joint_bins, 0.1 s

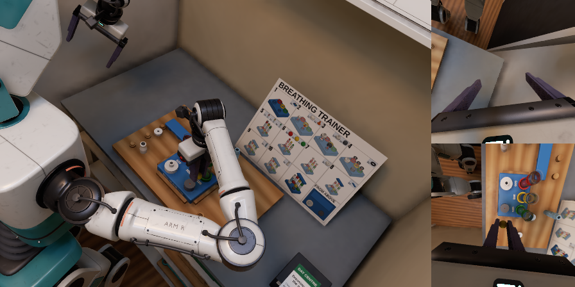R joints 109 74 -96 125 -79 97 -22, 351 -317 172, 0 -1 -100, 96 -29 0, 21. L joints 139 8 -137 82 -47 95 -116, 455 194 271, -12 44 -89, -30 84 45, 128. Torso joints 333. Base. Camera -121 -554 993, 57 25 -78, 55 -82 14

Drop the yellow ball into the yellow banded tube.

128 113 130 116 131 129 131 33 128 128 128 128 128 128 128 255 128 128 128 128
